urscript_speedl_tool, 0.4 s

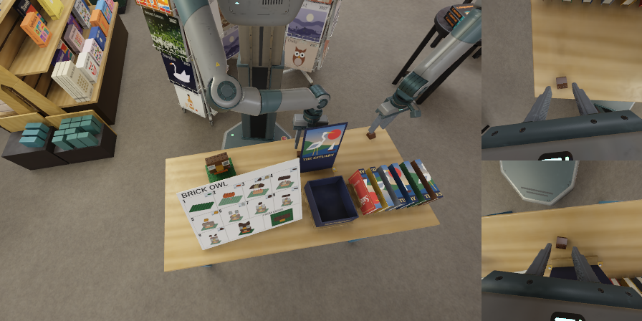R 236 842 510, -1 98 -17, 100 0 -9, 52. L 587 843 596, 0 100 0, -94 0 -34, 52. Base. Camera 910, -5 88 47, 100 5 0

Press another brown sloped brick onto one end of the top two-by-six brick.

speedl(in_tool([0.001, -0.002, 0.018, 0.00, 0.00, 0.00]), a=5) # right
rq_move(152) # right
speedl(in_tool([0.000, 0.000, 0.000, 0.00, 0.00, 0.00]), a=5) # left
rq_move(152) # left
set_base([0.000, 0.000, 0.000])
